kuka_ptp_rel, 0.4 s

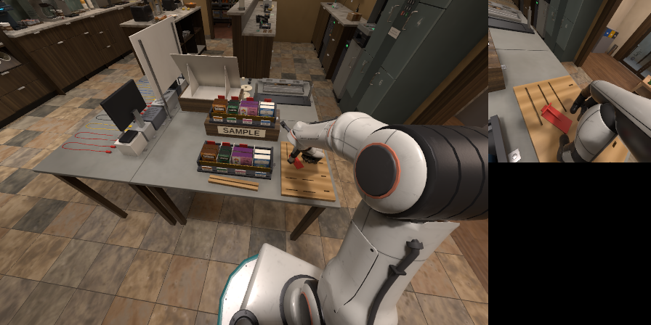R joints -23 17 114 -59 40 92, 629 158 65, 5 16 -99, 78 -63 -6, 34, tips 22 28 165, 22 104 164, 9 62 106, -14 57 94, -30 55 84. Torso joints 447. Base. Camera 11 189 712, 58 26 -77, 41 -91 0

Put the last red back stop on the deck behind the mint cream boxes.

PTP_REL {A1 0.85, A2 2.53, A3 1.25, A4 -5.87, A5 0.11, A6 10.93}
GRIP(28.1)
SET_thumb({thumb_x 1.0, thumb_y 2.4, thumb_z -2.0})
SET_index({index_x -0.5, index_y -1.3, index_z -0.5})
